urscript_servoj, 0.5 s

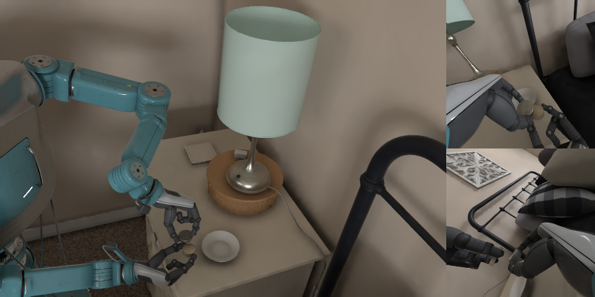R joints 37 -6 -55 51 -119 -36 -122, 594 111 865, 47 85 24, 88 -48 0, 17, tips 16 25 124, 15 68 125, 6 46 62. L joints 88 28 -92 103 -143 97 -44, 578 131 908, 30 -19 -93, -59 -81 -2, 19, tips 15 -22 124, 16 -68 125, 6 -44 64. Torso joints 267. Camera 871 -460 1702, -27 74 -61, 92 40 8
servoj([0.6398, -0.1072, -0.9549, 0.8962, -2.0692, -0.6235, -2.1311]) # right
rq_move(210) # right
set_thumb([0.016, 0.025, 0.124]) # right
set_index([0.015, 0.068, 0.125]) # right
set_middle([0.006, 0.046, 0.062]) # right
servoj([1.5408, 0.4832, -1.6098, 1.8032, -2.4915, 1.6868, -0.7649]) # left
rq_move(205) # left
set_thumb([0.015, -0.022, 0.124]) # left
set_index([0.016, -0.068, 0.125]) # left
set_middle([0.006, -0.044, 0.064]) # left
set_torso([0.267])

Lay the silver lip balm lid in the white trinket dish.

servoj([0.6387, -0.1073, -0.9521, 0.9012, -2.0676, -0.6203, -2.1370]) # right
rq_move(250) # right
set_thumb([0.017, 0.035, 0.122]) # right
set_index([0.017, 0.058, 0.123]) # right
servoj([1.5517, 0.5100, -1.6305, 1.8079, -2.4845, 1.6589, -0.7657]) # left
rq_move(245) # left
set_thumb([0.017, -0.047, 0.117]) # left
set_index([0.019, -0.046, 0.118]) # left
